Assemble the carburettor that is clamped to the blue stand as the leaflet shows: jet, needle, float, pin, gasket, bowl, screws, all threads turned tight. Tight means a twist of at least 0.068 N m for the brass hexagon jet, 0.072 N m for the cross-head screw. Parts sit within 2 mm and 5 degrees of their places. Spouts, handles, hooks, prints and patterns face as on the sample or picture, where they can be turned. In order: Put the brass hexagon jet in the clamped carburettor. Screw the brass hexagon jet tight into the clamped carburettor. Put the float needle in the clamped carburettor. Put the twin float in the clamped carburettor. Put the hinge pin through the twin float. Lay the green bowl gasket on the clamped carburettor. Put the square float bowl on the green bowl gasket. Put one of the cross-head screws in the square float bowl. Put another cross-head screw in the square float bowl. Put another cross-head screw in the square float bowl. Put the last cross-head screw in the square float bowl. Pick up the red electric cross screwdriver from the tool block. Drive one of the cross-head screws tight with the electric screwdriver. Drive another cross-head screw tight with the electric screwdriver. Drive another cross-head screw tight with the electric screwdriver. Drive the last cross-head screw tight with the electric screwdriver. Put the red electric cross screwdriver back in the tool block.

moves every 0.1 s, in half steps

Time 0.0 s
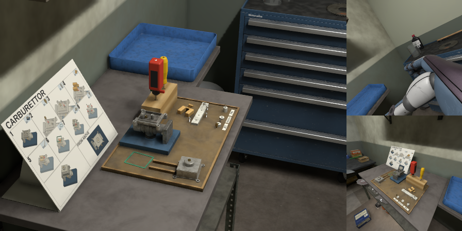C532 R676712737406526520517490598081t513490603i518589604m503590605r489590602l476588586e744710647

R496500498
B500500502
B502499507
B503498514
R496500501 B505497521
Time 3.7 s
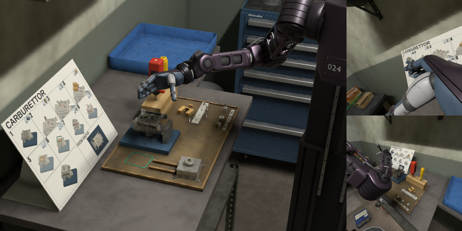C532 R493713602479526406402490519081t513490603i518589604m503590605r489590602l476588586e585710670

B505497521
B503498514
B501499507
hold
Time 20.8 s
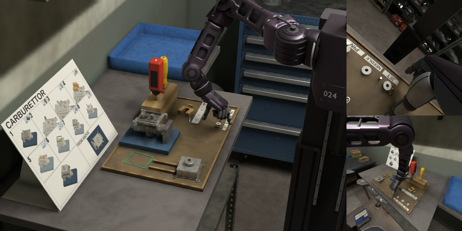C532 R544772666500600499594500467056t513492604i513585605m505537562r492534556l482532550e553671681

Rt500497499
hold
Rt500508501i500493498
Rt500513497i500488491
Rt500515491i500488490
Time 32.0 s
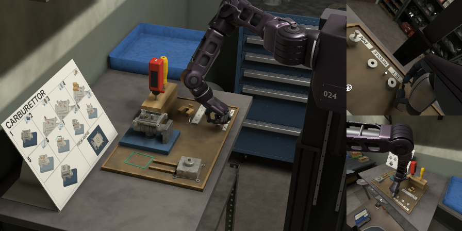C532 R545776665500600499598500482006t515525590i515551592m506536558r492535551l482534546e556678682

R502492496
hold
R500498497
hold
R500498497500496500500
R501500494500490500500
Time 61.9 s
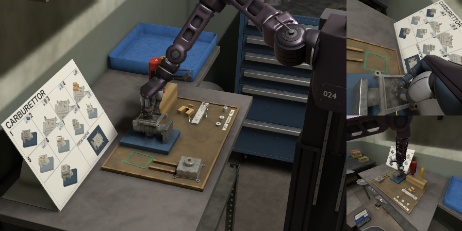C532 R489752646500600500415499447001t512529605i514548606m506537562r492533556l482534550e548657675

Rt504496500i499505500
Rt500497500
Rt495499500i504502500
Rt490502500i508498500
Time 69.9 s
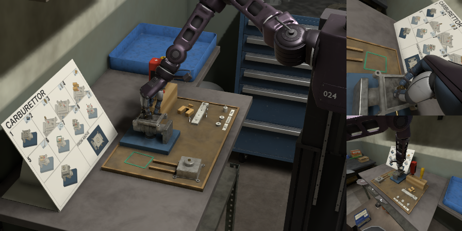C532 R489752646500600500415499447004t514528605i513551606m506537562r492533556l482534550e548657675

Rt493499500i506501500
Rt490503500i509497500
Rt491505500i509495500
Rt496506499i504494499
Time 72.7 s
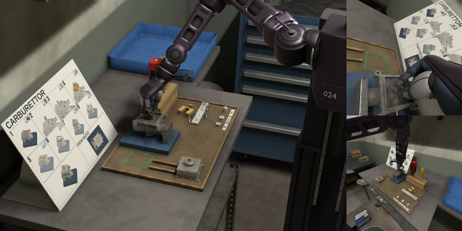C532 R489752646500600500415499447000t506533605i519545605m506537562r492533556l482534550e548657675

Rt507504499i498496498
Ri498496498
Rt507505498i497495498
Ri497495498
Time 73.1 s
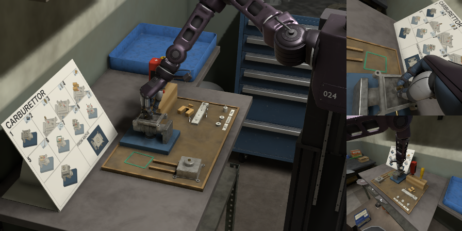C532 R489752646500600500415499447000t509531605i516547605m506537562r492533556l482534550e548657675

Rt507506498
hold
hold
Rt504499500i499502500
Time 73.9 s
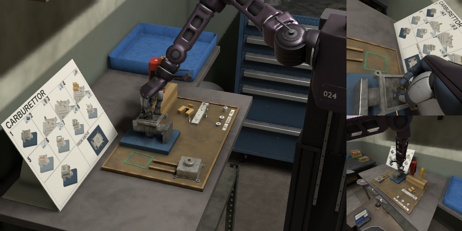C532 R489752646500600500415499447006t512526605i514552605m506537562r492533556l482534550e548657675

Rt489503500i509496500
Rt492506500i507495500
Rt498507499i503494499
Rt504508499i498493499
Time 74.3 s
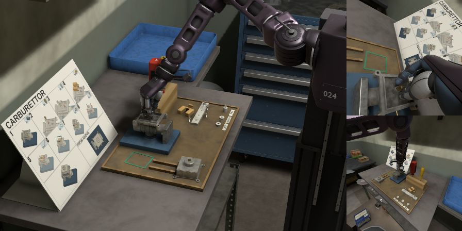C532 R489752646500600500415500447000t504532605i522547605m506537562r492533556l482534550e548657675

Rt507508499i496492498
Rt507504500i496495499
hold
Rt506504499
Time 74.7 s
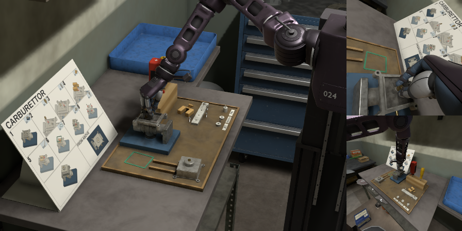C532 R489752646500600500415499447000t507533605i519545606m506537562r492533556l482534550e548657675

Rt506504498i497496498
Rt507505498
Rt507505498i497495498
Rt507506498i497495498
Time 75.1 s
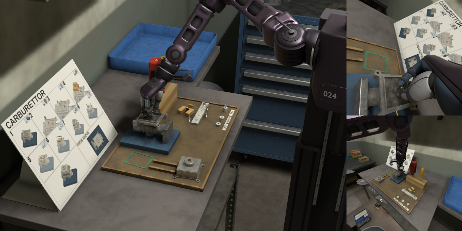C532 R489752646500600500415499447000t509531605i516547606m506537562r492533556l482534550e548657675

Rt507507498i498494498
hold
Rt503500500i499501500
Rt503497500i500504500
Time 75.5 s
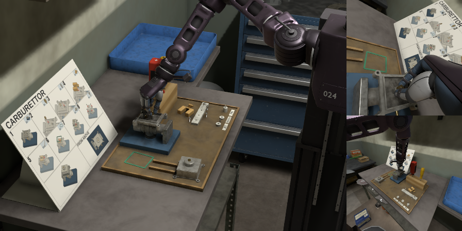C532 R489752646500600500415499447000t512530605i513548606m506537562r492533556l482534550e548657675

Rt502496500i499505500
Rt499497499i501504499
Rt494499500i505501500
Rt490502500i509498500
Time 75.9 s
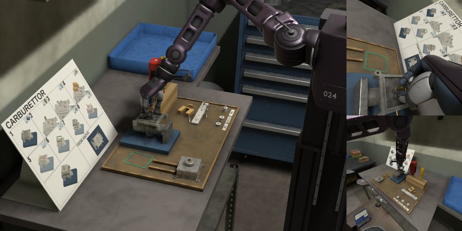C532 R489752646500600500415499447006t510526605i516552605m506537562r492533556l482534550e548657675

Rt490505500i509495500
Rt495506500i505494500
Rt501507499i499493499
Rt506508499i496492498
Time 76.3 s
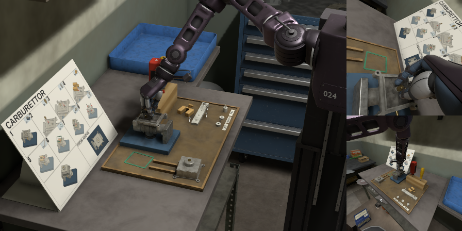C532 R489752646500600500415499447000t504533605i522545605m506537562r492533556l482534550e548657675

Rt507507499i496493498
Rt506504500i497496499
Rt506503500
Rt507504499i497497498
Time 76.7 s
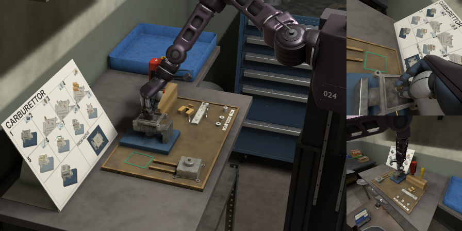C532 R489752646500600500415499447000t506533605i519545606m506537562r492533556l482534550e548657675

Ri497496498
Rt507505498i497496498
Rt507506498i497495498
Rt507506498
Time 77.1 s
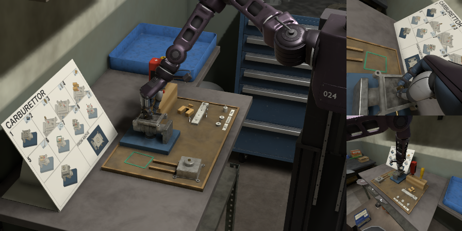C532 R489752646500600500415500447000t509531605i516547606m506537562r492533556l482534550e548657675

hold
Rt506508497
Rt503498499i499503500
Rt503496500i499505500
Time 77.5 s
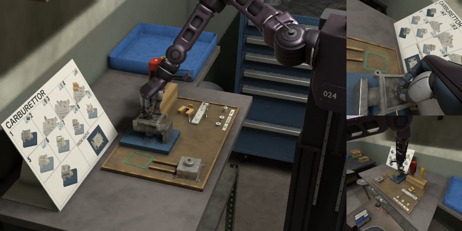C532 R489752646500600500415499447001t513529605i513549606m506537562r492533556l482534550e548657675

Rt501496500i499505500
Rt496498500i503503500
Rt491501500i507499500
Rt490504500i510496500
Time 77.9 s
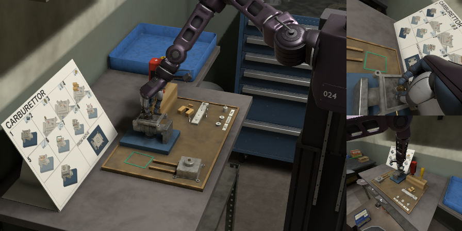C532 R489752646500600500415499447005t508527605i518552606m506537562r492533556l482534550e548657675

Rt493506500i507495500
Rt499506499i502494499
Rt504508499i497492498
Rt507508499i495492498
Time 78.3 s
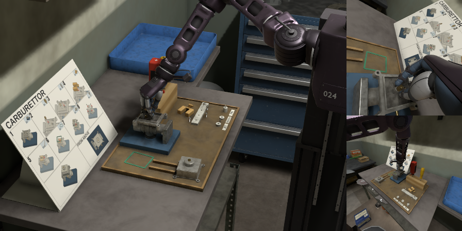C532 R489752646500600500415499447000t505533604i522545605m506537562r492533556l482534550e548657675

Rt507504500i496495499
hold
Ri498496498
Rt507504499i498496498
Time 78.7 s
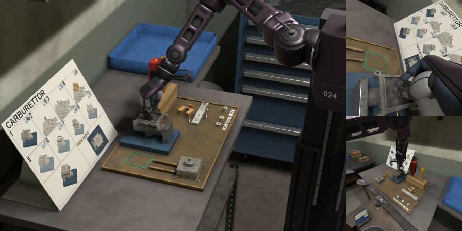C532 R489752646500600500415499447000t507533605i518545605m506537562r492533556l482534550e548657675

Rt507505498i497496498
Rt507505498
Rt507506498i497495498
Rt507507498
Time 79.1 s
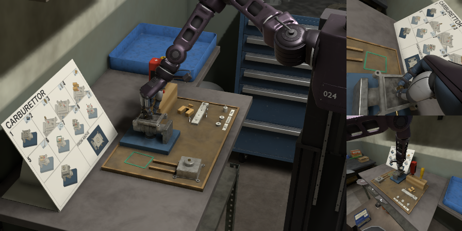C532 R489752646500600500415499447000t510531605i515547606m506537562r492533556l482534550e548657675

hold
Rt503499500i499501500
Rt503496499i500504500
Ri500505500
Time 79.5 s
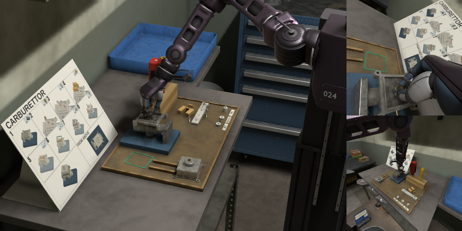C532 R489752646500600500415499447003t514528605i513550605m506537562r492533556l482534550e548657675

Rt498497500i502504500
Rt493499500i506501500
Rt489503500i508497500
Rt490505500i508495500
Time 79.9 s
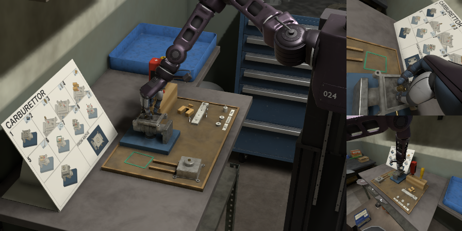C532 R489752646500600500415499447004t506527605i520551606m506537562r492533556l482534550e548657675

Rt496506500i503494500
Rt503507500i499493499
Rt507508499i496492498
Rt507505499i496494498
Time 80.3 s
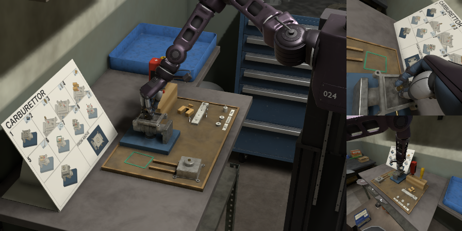C532 R489752646500600500415500447000t506533605i521544605m506537562r492533556l482534550e548657675

Ri497496499
Rt506504499
Rt506504499i497496498
Rt507505499
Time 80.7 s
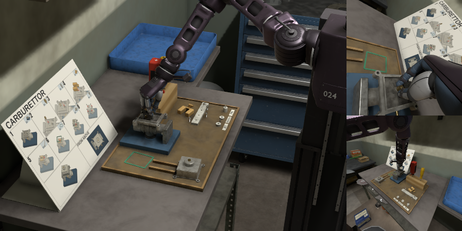C532 R489752646500600500415499447000t507532605i518546606m506537562r492533556l482534550e548657675

Rt507505498i497496497
Rt507506498
Rt507507498i498494498
hold
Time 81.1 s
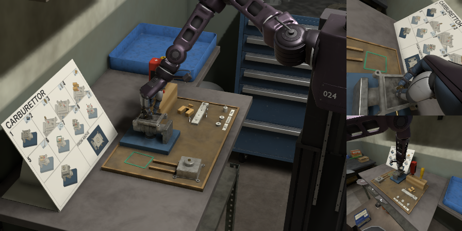C532 R489752646500600500415500447000t511531605i515547605m506537562r492533556l482534550e548657675

Rt504500500i499501501
Rt503497500i499503500
Rt502496500i499505500
Rt499497499i500504499
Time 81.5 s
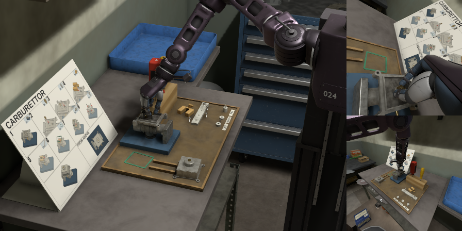C532 R489752646500600500415499447004t514527605i513551606m506537562r492533556l482534550e548657675

R502500496t494498500i504502500
Rt490502500i508498500
Rt490504500i509496500
Rt494506500i506494500
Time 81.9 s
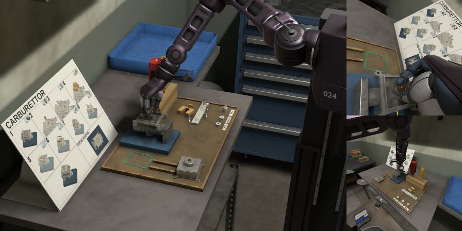C532 R489752645500600500415499447003t505528605i520550606m506537562r492533556l482534550e548657675

Rt501507499i501494499
Rt506508499i497492498
Rt507508499i495492498
Rt507504500i497496499
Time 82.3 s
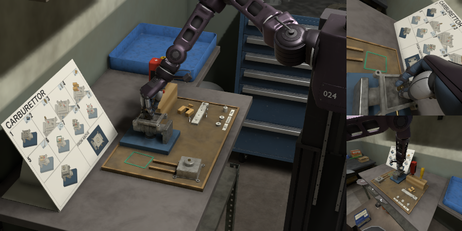C532 R489752646500600500415499447000t506534605i520544605m506537562r492533556l482534550e548657675

Ri497497499
Rt507504499
Ri498496498
Rt507505498i497496498
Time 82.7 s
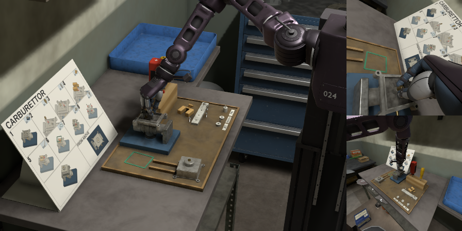C532 R489752646500600500415499447000t507532605i518546605m506537562r492533556l482534550e548657675

Rt507506498
Rt507506498i497495498
Rt507507498
hold
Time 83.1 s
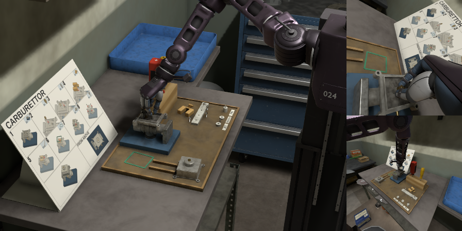C532 R489752645500600500415499447000t511530605i513547606m506537562r492533556l482534550e548657675

Rt504499500i500502500
Rt502496499i499505500
hold
Rt496497500i502503500
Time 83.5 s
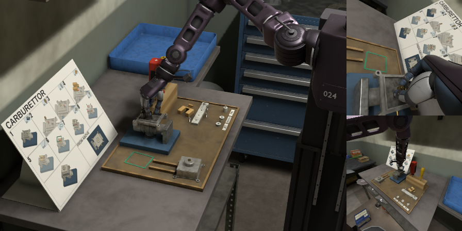C532 R489752646500600500415499447004t514527605i513551605m506537562r492533556l482534550e548657675

Rt492500500i507500500
Rt490503500i510497500
Rt492506500i507495500
Rt498506500i503494499
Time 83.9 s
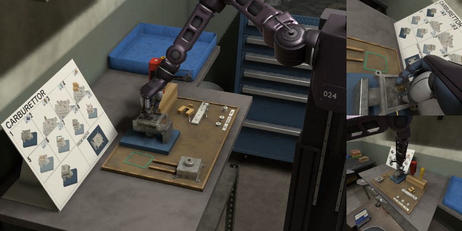C532 R489752646500600500415499447001t503530605i523548606m506537562r492533556l482534550e548657675

Rt503508500i497493499
Rt507508499i496492498
Rt507505499i496495499
hold
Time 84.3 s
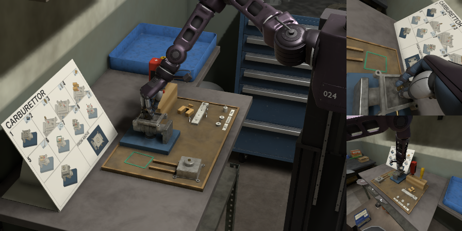C532 R489752646500600500415499447000t506533605i519545605m506537562r492533556l482534550e548657675

Rt507504499
Ri498496498
Rt507505498i497496498
hold
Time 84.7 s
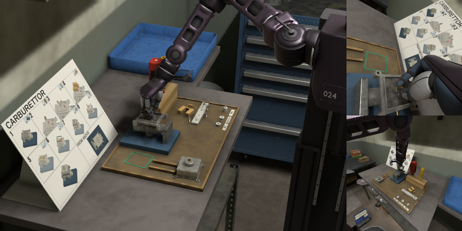C532 R489752646500600500415499447000t508531605i517546606m506537562r492533556l482534550e548657675

Rt507506498i497495498
Rt507507498
hold
Rt504500500i499501500
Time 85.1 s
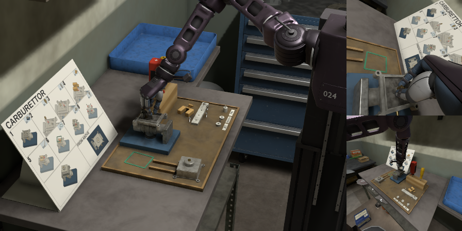C532 R489752645500600500415499447000t512530605i514547606m506537562r492533556l482534550e548657675

Rt503497500i499504500
Rt502496500i499505500
Rt499497500i501504500
Rt494499500i505501500
